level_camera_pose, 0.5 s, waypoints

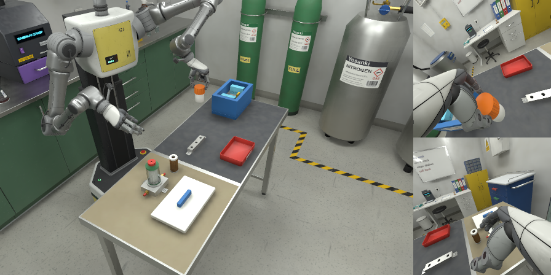R -303 727 1056, 69 66 29, 39 0 -92, 74, tips 11 6 134, 25 96 136, 7 97 135, -11 44 71. L -30 691 1357, -1 100 -1, -98 -1 19, 31, tips 13 -16 133, 18 -79 135, 7 -48 68, -11 -46 60. Base. Camera 937, 0 60 80, 100 0 0
R424682514569566529539500408074t500500500i500500500m500500500r500500500 L492673589499600499402499519031t500500500i500500500m500500500r500500500 B500500500

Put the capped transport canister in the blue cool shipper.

R407677481555581521535500406074r500500499 L512669613500600500413500451016t497467492i503534489
